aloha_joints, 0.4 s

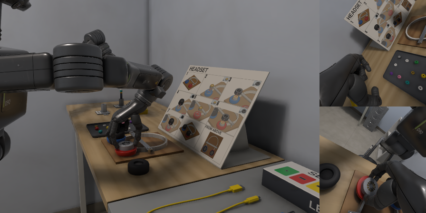R joints 106 21 -103 75 126 -106 -130, 463 -117 43, 0 0 -100, -100 -9 0, 40, tips 16 19 124, 24 74 125, 6 74 125, -10 40 63, -21 39 57. L joints 82 70 -43 126 81 -89 36, 437 273 180, 0 0 -100, -96 27 0, 26, tips 16 -19 106, 16 -75 107, 6 -44 74, -10 -40 66, -22 -39 60. Torso joints 182. Base. Camera 461 -853 315, 14 97 -21, 99 -14 0
[1.432, 1.227, -0.748, 2.208, 1.411, -1.546, 0.622, 0.27, 0.016, -0.019, 0.106, 0.016, -0.075, 0.107, 0.006, -0.044, 0.074, -0.010, -0.040, 0.066, -0.022, -0.039, 0.060, 1.843, 0.363, -1.795, 1.311, 2.202, -1.852, -2.271, 0.42, 0.016, 0.019, 0.124, 0.024, 0.074, 0.125, 0.006, 0.074, 0.125, -0.010, 0.040, 0.063, -0.021, 0.039, 0.057, 0.182, 0.000, 0.000, 0.000]

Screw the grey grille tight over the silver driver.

[1.426, 1.229, -0.751, 2.210, 1.407, -1.541, 0.623, 0.27, 0.015, -0.019, 0.106, 0.016, -0.076, 0.107, 0.006, -0.044, 0.073, -0.010, -0.040, 0.066, -0.022, -0.039, 0.060, 1.832, 0.507, -1.780, 1.389, 2.302, -1.610, -1.860, 0.25, 0.020, 0.065, 0.105, 0.021, 0.048, 0.118, 0.005, 0.050, 0.116, -0.010, 0.040, 0.059, -0.021, 0.040, 0.053, 0.184, 0.000, 0.000, 0.000]
